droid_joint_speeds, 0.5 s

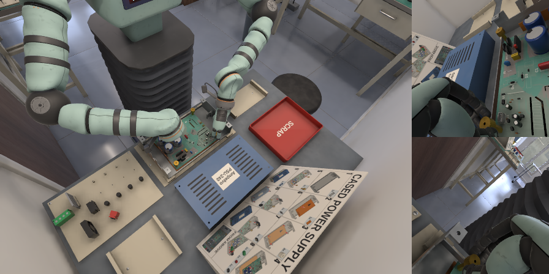R joints 44 45 -58 94 136 -132 -77, 331 -213 49, 0 -1 -100, -100 0 0, 10, tips 13 26 105, 18 49 106, 3 49 105. L joints 62 28 -79 87 56 -51 50, 468 -28 49, 0 1 -100, -67 74 0, 11, tips 13 -26 104, 18 -51 105, 3 -48 106. Torso joints 323. Base. Camera 699 -352 731, -31 37 -88, 65 75 8

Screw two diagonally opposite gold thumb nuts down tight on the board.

[-0.47, 0.21, 0.49, 0.17, -0.38, 0.97, 0.57, 1.00, 0.002, 0.009, -0.004, -0.002, -0.009, -0.003, 0.002, -0.008, -0.003, 0.14, -0.17, 0.06, -0.73, 2.10, -0.19, -3.10, 1.00, 0.000, -0.010, -0.004, 0.000, 0.008, -0.004, 0.000, 0.004, -0.002, 0.001, 0.000, 0.000, 0.000]
